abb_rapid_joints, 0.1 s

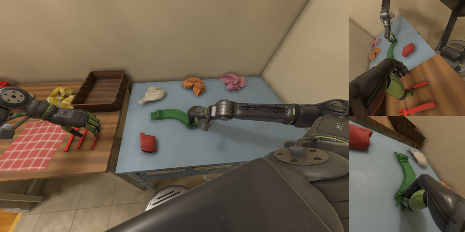R joints 38 77 -66 126 40 -37 38, 399 -250 837, 8 5 -100, 89 44 10, 0, tips 16 33 124, 21 49 125, 3 48 126, -13 47 122, -27 49 110. L joints 76 53 -77 89 116 -79 -71, 455 212 933, -1 1 -100, 22 97 0, 44, tips 15 -17 124, 21 -76 126, 4 -76 125, -13 -77 122, -28 -79 109. Torso joints 412. Base. Head -22 52. Camera 91 -28 1374, 57 -23 -79, -37 -93 0
T_ROB_R: MoveAbsJ [37.7,76.9,-65.5,126.0,39.9,-37.5,38.4], vmax, fine, tool0;
T_ROB_R: g_MoveTo 0.0;
T_ROB_R: Set_thumb [15.6,33.4,124.1];
T_ROB_R: Set_index [21.2,48.7,125.2];
T_ROB_R: Set_middle [2.7,47.7,125.6];
T_ROB_R: Set_ring [-12.6,46.7,121.8];
T_ROB_R: Set_little [-27.3,49.2,109.6];
T_ROB_L: MoveAbsJ [75.7,52.7,-76.6,88.6,116.1,-79.1,-70.9], vmax, fine, tool0;
T_ROB_L: g_MoveTo 44.0;
T_ROB_L: Set_thumb [15.1,-17.1,124.3];
T_ROB_L: Set_index [20.9,-76.2,125.6];
T_ROB_L: Set_middle [4.2,-76.0,125.0];
T_ROB_L: Set_ring [-12.9,-76.5,121.8];
T_ROB_L: Set_little [-27.8,-78.8,109.0];
Set_torso [412.4];
Set_base [0.0,0.0,0.0];
Set_head [-22.0,52.1];

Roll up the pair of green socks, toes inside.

T_ROB_R: MoveAbsJ [37.9,76.9,-65.6,125.9,40.5,-37.8,38.1], vmax, fine, tool0;
T_ROB_R: Set_thumb [20.7,77.3,100.0];
T_ROB_R: Set_index [18.2,23.9,111.8];
T_ROB_R: Set_middle [5.9,34.3,118.2];
T_ROB_R: Set_ring [-12.6,46.4,121.6];
T_ROB_R: Set_little [-27.1,50.0,109.5];
T_ROB_L: g_MoveTo 44.3;
T_ROB_L: Set_thumb [14.5,-17.0,124.2];
T_ROB_L: Set_index [20.9,-76.1,125.7];
T_ROB_L: Set_middle [4.3,-75.6,125.0];
T_ROB_L: Set_ring [-12.9,-76.6,121.7];
Set_base [0.1,-0.2,0.0];
Set_head [-21.9,52.1];
